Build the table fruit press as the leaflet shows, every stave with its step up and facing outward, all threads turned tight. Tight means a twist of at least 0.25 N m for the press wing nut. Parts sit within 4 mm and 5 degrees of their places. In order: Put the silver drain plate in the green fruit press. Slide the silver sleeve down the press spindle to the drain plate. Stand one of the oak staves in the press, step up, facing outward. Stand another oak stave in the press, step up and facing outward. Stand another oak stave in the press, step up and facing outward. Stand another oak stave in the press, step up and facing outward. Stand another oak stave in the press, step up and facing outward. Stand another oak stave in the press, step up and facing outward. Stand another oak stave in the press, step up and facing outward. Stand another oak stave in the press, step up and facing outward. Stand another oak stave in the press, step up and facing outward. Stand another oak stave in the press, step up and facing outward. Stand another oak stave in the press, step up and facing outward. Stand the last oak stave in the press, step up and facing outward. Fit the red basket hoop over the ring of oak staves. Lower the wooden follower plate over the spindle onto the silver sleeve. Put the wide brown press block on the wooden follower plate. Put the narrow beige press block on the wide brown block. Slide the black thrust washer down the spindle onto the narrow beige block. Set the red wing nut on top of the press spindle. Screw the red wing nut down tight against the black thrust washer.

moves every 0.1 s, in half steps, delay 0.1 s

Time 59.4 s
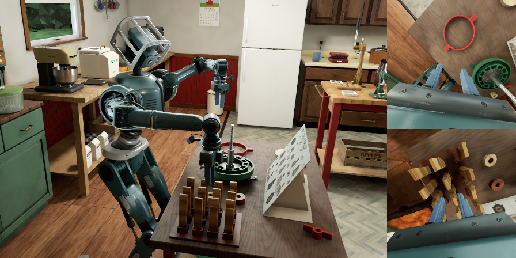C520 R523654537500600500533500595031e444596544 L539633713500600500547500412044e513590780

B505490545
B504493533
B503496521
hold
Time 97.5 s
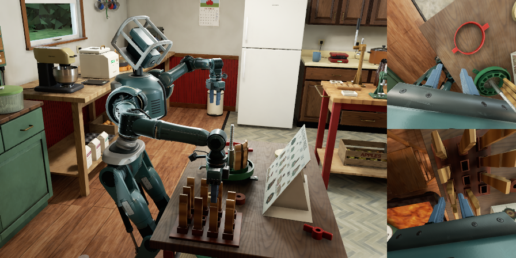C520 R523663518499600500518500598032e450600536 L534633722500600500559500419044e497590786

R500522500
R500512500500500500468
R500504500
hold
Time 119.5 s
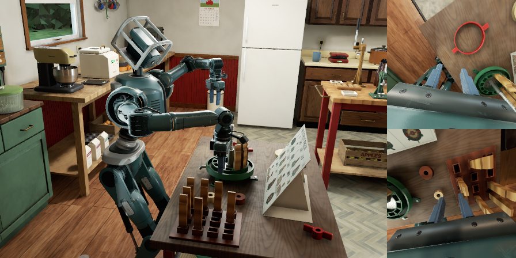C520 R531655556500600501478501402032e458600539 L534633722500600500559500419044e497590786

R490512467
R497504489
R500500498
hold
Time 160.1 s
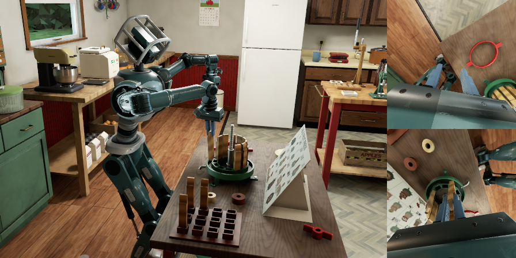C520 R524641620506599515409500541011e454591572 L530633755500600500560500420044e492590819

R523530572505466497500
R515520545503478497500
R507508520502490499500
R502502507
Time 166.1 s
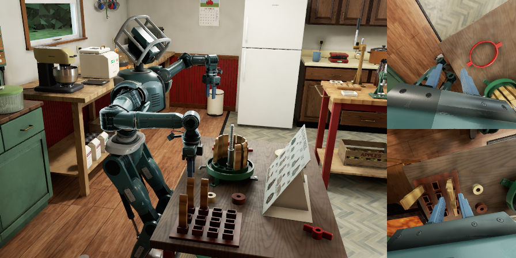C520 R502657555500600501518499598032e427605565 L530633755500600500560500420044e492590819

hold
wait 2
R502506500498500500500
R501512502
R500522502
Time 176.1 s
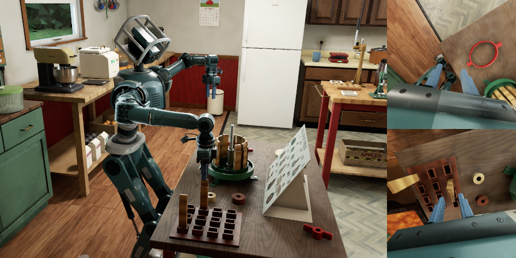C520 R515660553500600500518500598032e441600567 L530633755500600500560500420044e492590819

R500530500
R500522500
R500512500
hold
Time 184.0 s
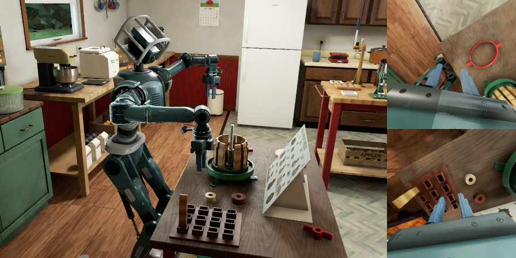C520 R511654559500600500536500593032e435600566 L530633755500600500560500420044e492590819

R456510388500482500500e486510499
R455510392498484500500e494508499
R459508401498484500500e502502500
R470506424498488500500e510498500
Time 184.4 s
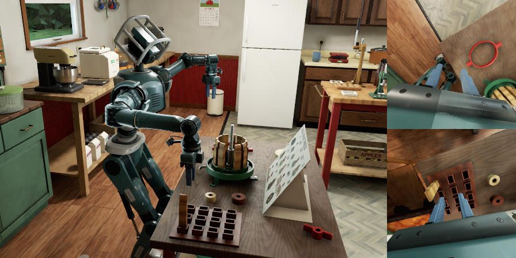C520 R501656535500600501524499597032e432602566 L530633755500600500560500420044e492590819

R483504452498492501500
R493500478
hold
hold
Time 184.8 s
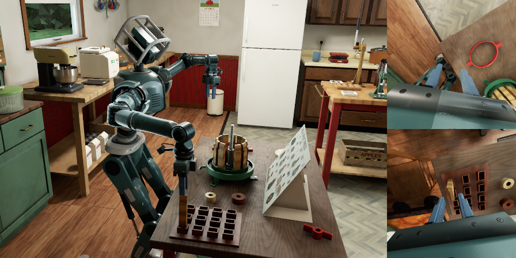C520 R496657523500600500518500598032e434601566 L530633755500600500560500420044e492590819

R502500500
hold
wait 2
R500506500
R500512502
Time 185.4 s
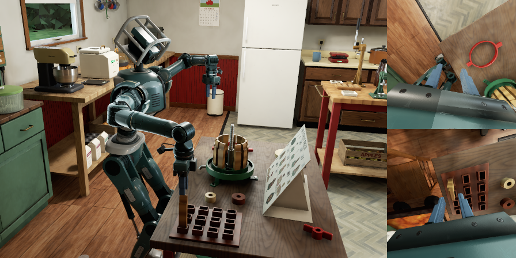C520 R496657523500600500518500598032e434601566 L530633755500600500560500420044e492590819

R500522502
R500530502
R500532500500502500500
R500530500
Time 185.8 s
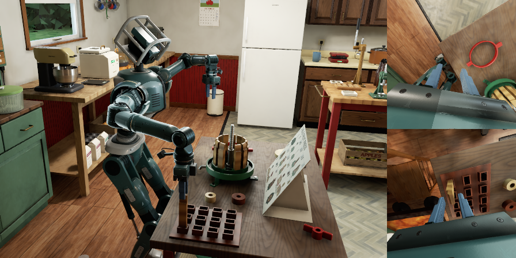C520 R496662523500600500518500598032e434602566 L530633755500600500560500420044e492590819

R500522500
R500512500500500500468
hold
hold
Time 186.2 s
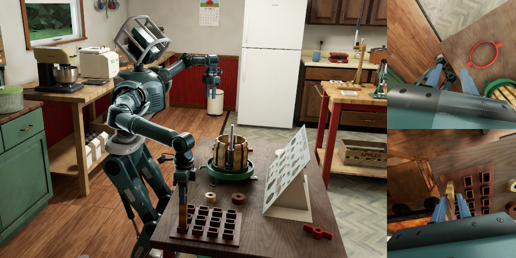C520 R496667523500600500519500598021e434603566 L530633755500600500560500420044e492590819

R500500500
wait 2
R500498500
R500486500
R501468502
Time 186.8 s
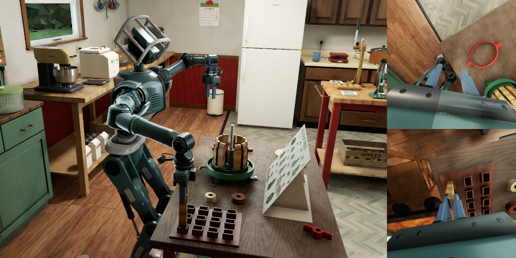C520 R496666523500600500519500598011e434603566 L530633755500600500560500420044e492590819

R504446507
R510432517502500500500
R528440544506498501500
R544456571507498504500
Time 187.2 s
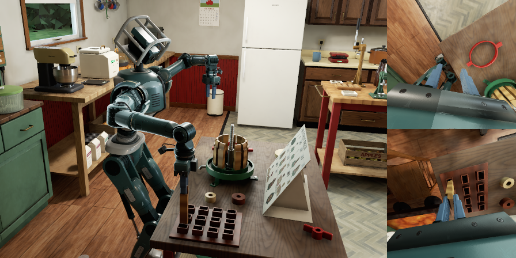C520 R497656525500600500519500598011e434602566 L530633755500600500560500420044e492590819

R558472591509500504500
R565482601512500503500
R568486608512498503500
R566486607511498505500
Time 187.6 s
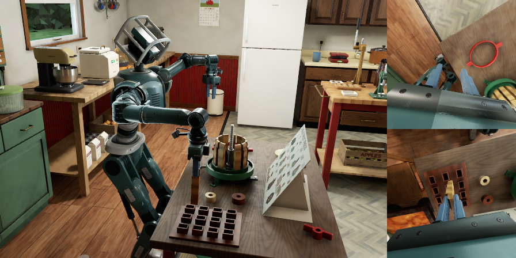C520 R509649543497600507518494598011e440598567 L530633755500600500560500420044e492590819

R566484607511500505500
R568484606511500505500
R566486605512498503500
R566486605512500503500e567480529
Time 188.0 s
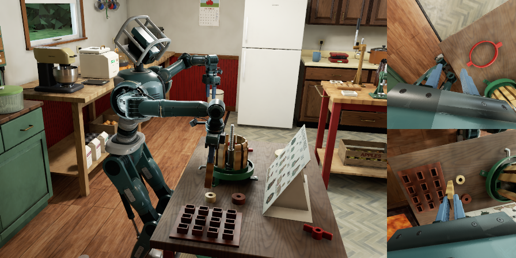C520 R523646567493599514518487598011e452595570 L530633755500600500560500420044e492590819

R566488605512500503500
R566494605511498505500
R563506601509498504500
R560514591510500502500
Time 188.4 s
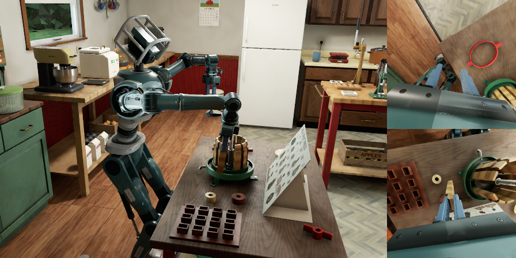C520 R538644590490597523517479596011e468592578 L530633755500600500560500420044e492590819

R545514569508500502500
R528510544504500501500
R514504520
hold
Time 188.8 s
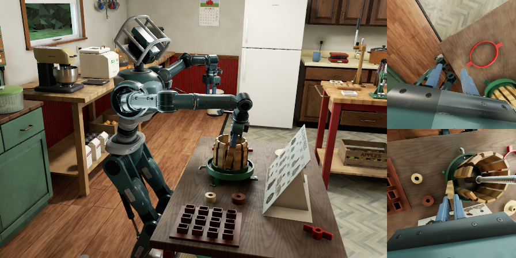C520 R548647606487595528518475595011e479593585 L530633755500600500560500420044e492590819

hold
hold
hold
R499502504
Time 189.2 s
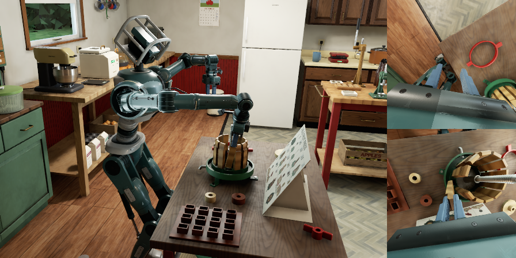C520 R548647607488595528518475595011e479593586 L530633755500600500560500420044e492590819

R500504508502500500500
R502508515
R505512520
R503514519500502500500
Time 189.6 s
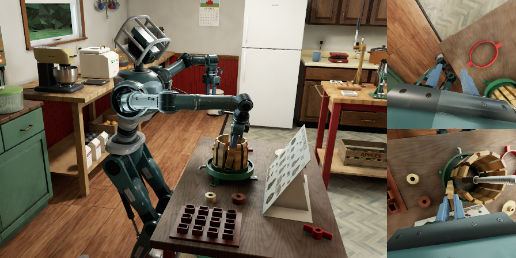C520 R548648609487595529518474595011e480594586 L530633755500600500560500420044e492590819

R501514513
R501512504
R502512499
R502508499
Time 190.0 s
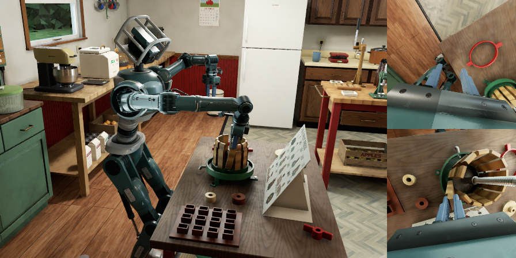C520 R549651611488595529519474595011e480595586 L530633755500600500560500420044e492590819

R502504499498500500500
R501502504492500498500
R497502512487502495500e494482499
R494502517481502493500e488476497
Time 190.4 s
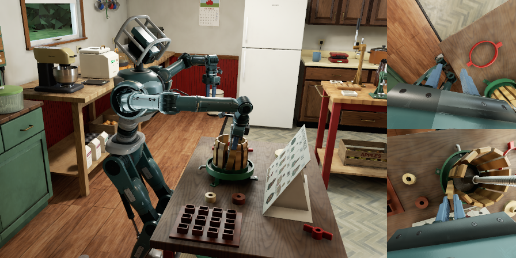C520 R549652612489596525518477596011e481595587 L530633755500600500560500420044e492590819

R493502521480502491500e490478498
R490504522482502491500
R491502520481502493500
R491502518485500494500
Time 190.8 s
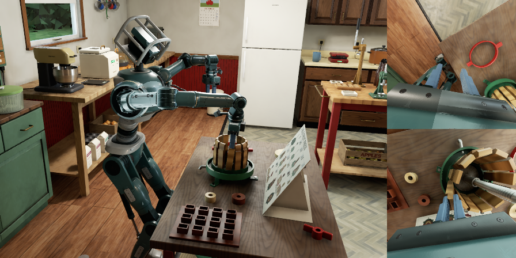C520 R547653616495599511519490598011e478590586 L530633755500600500560500420044e492590819

R492506516489500495500
R495510513493500496500
R496514509494500499500
R496518507
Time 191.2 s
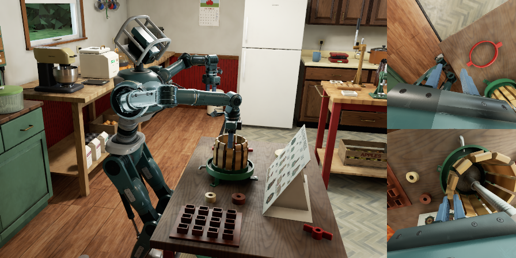C520 R546654619499600502519498598011e478588586 L530633755500600500560500420044e492590819

R497520503
R498516501
R500510502500500500500
hold
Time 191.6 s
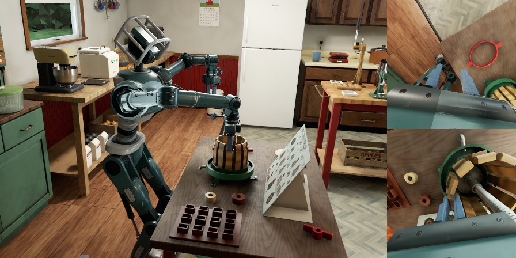C520 R545658620499600501519499598011e479589586 L530633755500600500560500420044e492590819

R500502500
hold
hold
R500502500500500500521
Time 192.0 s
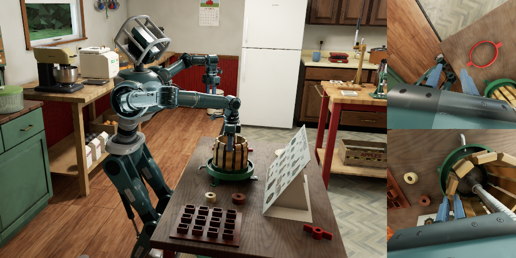C520 R545658620499600501519500598011e479589587 L530633755500600500560500420044e492590819

hold
hold
hold
hold
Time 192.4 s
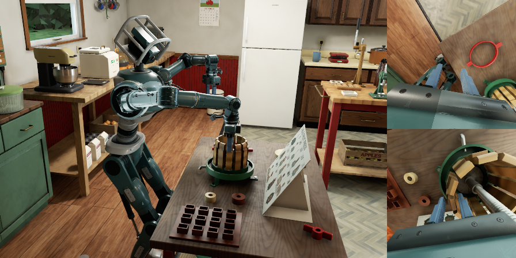C520 R545659620499600500519500598032e479589587 L530633755500600500560500420044e492590819

hold
R500494500 L505506495500502500503
R500486500 L517518488500506500500
R497472503 L535536474500512500500
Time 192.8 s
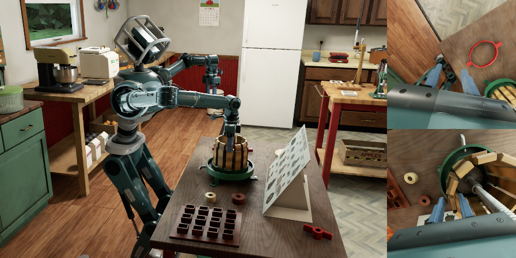C520 R545658620499600500519500598032e479589587 L531634754500600500559500419047e492590819

R492460508 L556556458500520500500
R474460522499498498514 L570568450500524500500
R450472543500498494500 L578574445500528500500
R431486561500498492500e467476485 L578578443500528500500e567508432
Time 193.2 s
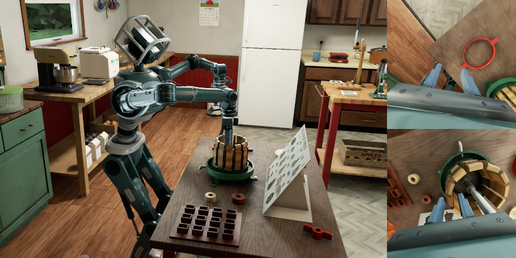C520 R541650623501600500518500598038e476586586 L544647745500600500546500411047e502590811

R421498575499496489500 L581578442499528498500
R421512585499496489500 L581578442499528498500
R430526592499496489500 L581578442500528498500
R441540595499496487500 L581578442500528498500
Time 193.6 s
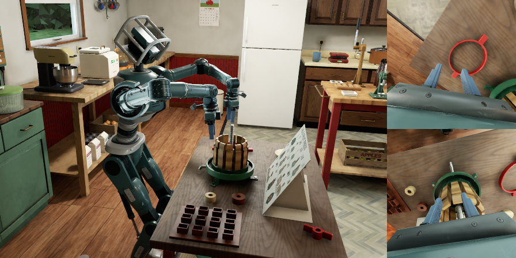C520 R525651640510599498516500599046e471581584 L561664733499600500526500403047e516594795

R452550599499496487500 L581578442498530500500
R462556602499496489500e568492567 L578576443498528500500
R474556603499496487500e576498583 L578574445499526498500
R488556604499496487500e579510596 L563562454500522498500
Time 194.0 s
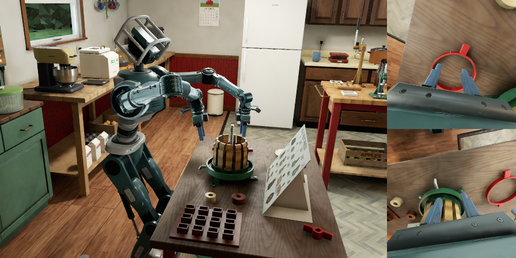C520 R515662662520598497512500599046e481580594 L578681721499600500505500400047e526605775

R500556607499496487500e576522608 L543542468500516498500
R512554608499496487500e567528612 L525524482499510498500
R523552607499494487500e556538615 L512508495
R533552605500496485500e544544612
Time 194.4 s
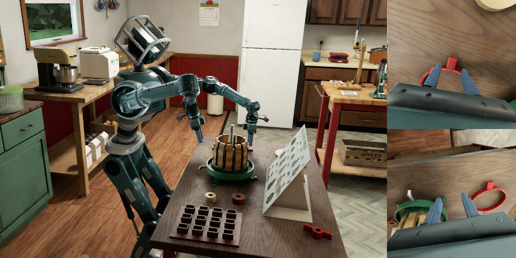C520 R516674685529596497509500600046e498584617 L586689715499600500494500400047e529614759

R542550603500496485500e532550611
R551546600499496487500e520548600 L500500500
R555542592500496490500e511544589
R549534576500498490500e505546571
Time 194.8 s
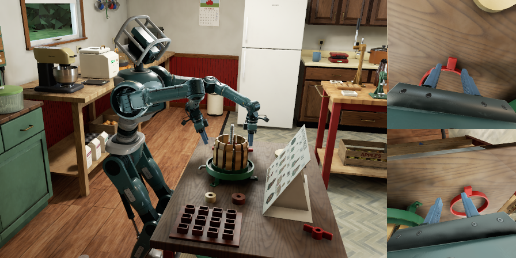C520 R524684708538592498506500600046e505594641 L586689715500600500494500400047e529614758

R536522552500498492500e503548538
R524512529e502538515
Re501516502
R504502499500500498500
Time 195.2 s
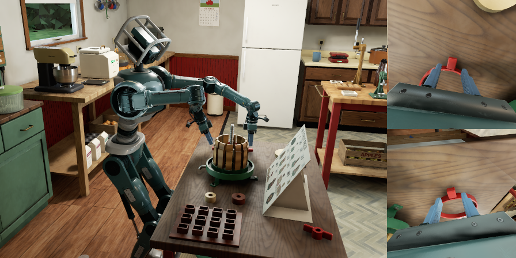C520 R531689718542591498505500600046e506603652 L586689715500600500494500400047e529614759

hold
hold
R505504497 L502508500
R511512497 L502516500
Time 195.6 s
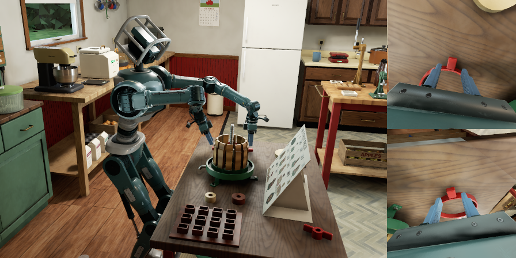C520 R531689718542591499504499600046e506604652 L586689715500600500494500400047e529614758

R517526498e501532496 L500528500e497508495
R519534497e502548492 L500536500500498500500e501522488
R517534496e501542496 L502538500e497526489
R517532498498500500500 L500534500
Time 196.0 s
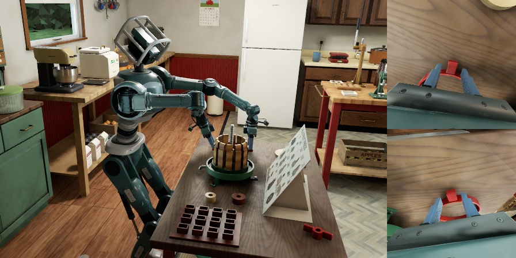C520 R534695718542591498505500600046e506610651 L587695715500600500495500400047e529617757

R511524499 L500524500
R506512500500500500460 L500514500500500500460
R502506500502500500460 L500506500500500500460
R500502500500500500460 L500502500500500500460
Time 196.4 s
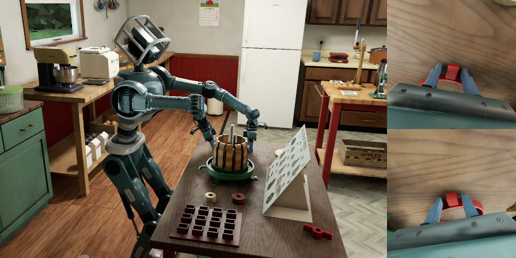C520 R536699717542591498505500600040e506614652 L587700715500600500495500400042e528621755

R500500500500500500464 L500500500500500500463
hold
hold
R500498500 L500498500
R500488498 L500490500
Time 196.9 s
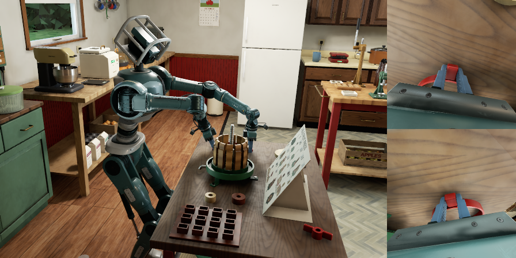C520 R536700718542591498505500600024e506614652 L587700715500600500495500400024e528621755

R500476494500498500500 L499476498500498500500
R499456479500492498500 L498454491500494500500
R495440462500486500500 L496438484500488500500
R494428441500478500500 L494428476500480500500
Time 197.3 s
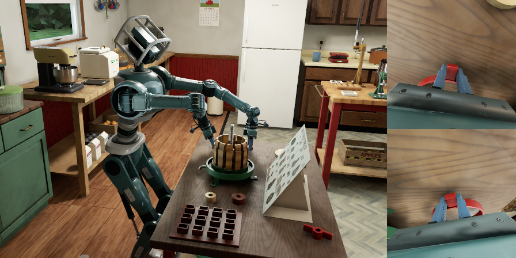C520 R536695716542591499502500600024e507611648 L587695714500600500498500400024e528618756

R492424426500474500500 L491424471500474500500
R491424419500472500500 L488424466500472500500
R493424420500472500500e468436397 L485424467500472500500
R495424420500472500500e457436400 L485424467498472500500
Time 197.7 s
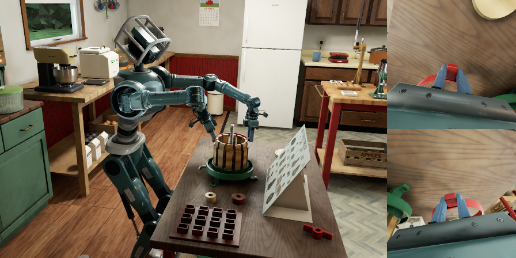C520 R535679700542591507483500599024e504598628 L585680708499600501517501401024e529609755

R495424420500472500500e447448398 L485424467498472500500
R497424421500472500500 L484424465500472500500
R499424421500472498500 L484422465500472498500
R501422422500470498500 L482422465499472498500
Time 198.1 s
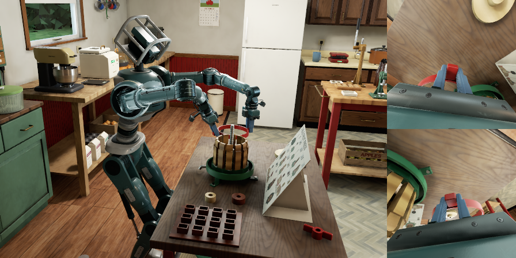C520 R535663683539591516462500592024e493586606 L581663701499600501538501408024e528600753

R501422422500470500500 L480424466498470500500
R504424420500470500500 L478426464500470500500
R506426417500470498500 L479428462500468498500
R507426415499468498500 L476430457500468498500
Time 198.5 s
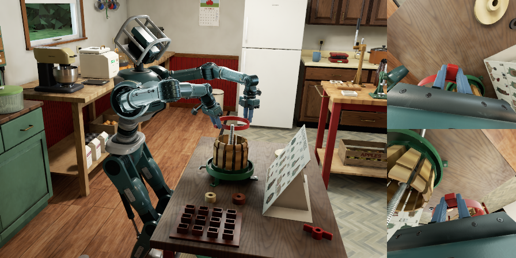C520 R535646665534591525442500581024e478584588 L576647693499600500558501418024e527592749

R509430414499466498500 L472432456500466498500
R512440412499464498500 L470442453500464498500e481464462
R515452409499464498500e467512477 L468454449500462500500
R516478405499462498500e478516482 L463478443500460500500
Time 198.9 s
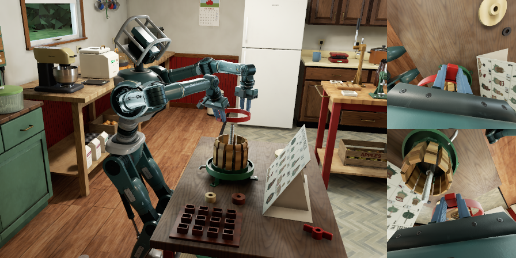C520 R538632646527591533423500564024e466587578 L570632683500600500577500436024e523584742

R518506405498460500500e489524487 L459506442500460500500
R518538414498462500500e500530492 L463538443502462500500
R518558422498466500500 L466558446502466500500
R515566434496470499500 L469566453500470500500
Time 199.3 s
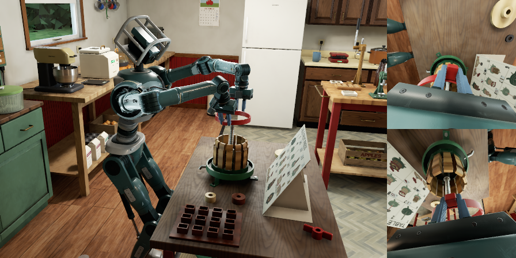C520 R541632626516590540408499539024e463592575 L562633670500600500592500461024e521583733

R514566444496474499500 L471564460500474500500
R510550461496482499500 L480548472500482500500
R506534477498490500500 L490532483500490500500
R502516490 L495512495
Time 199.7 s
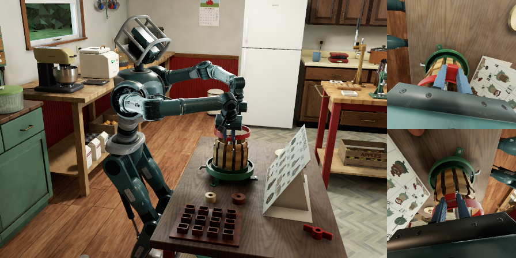C520 R544645614508590542402500520024e465598575 L556646661500600500598500479024e521588728

hold
L500498502
L500498502500500502500
hold
hold
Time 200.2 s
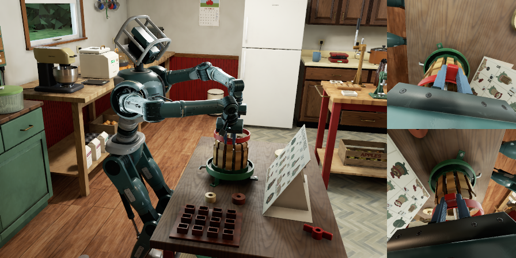C520 R544647613508590543402500519024e466599575 L555648660500600500598500481024e521589727

R498502500 L500500502
R498508500 L500504502
R500514502 L501508504502500500500
R500518500500500500500 L501512504
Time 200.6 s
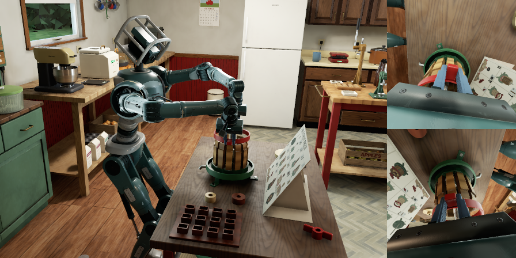C520 R544648613508590543402499519024e466599575 L555649661500600501598500480024e521589727

R500518500 L500512502
R499516498 L500512502
R499514498 L500512502
R499516498 L500514502500500502500
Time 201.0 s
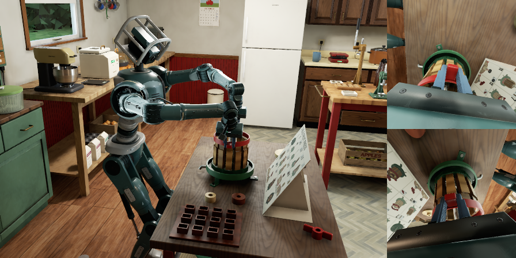C520 R544652614508590543402499519024e466601575 L555653661500600501598500481024e521591727

R500518498 L500516502
R500518498 L500516500
R500516498 L500514500
R499516498 L500514502
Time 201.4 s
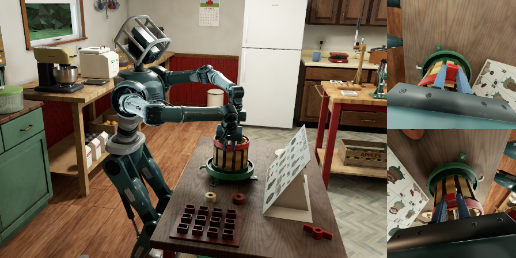C520 R544656614507590543402499519024e466603575 L555657661500600501598501480024e522593727

R499512498 L500510502
R500508498 L500506502
L500502502
hold
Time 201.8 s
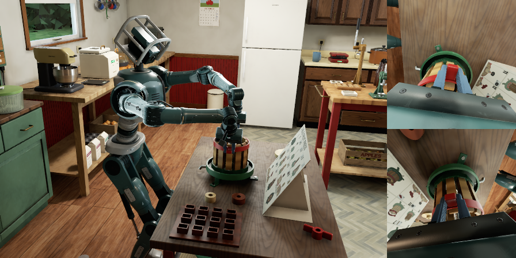C520 R544658614508590544402499519024e466604575 L555659661500600501598500481024e522594727

hold
R500498500500500500500
hold
hold
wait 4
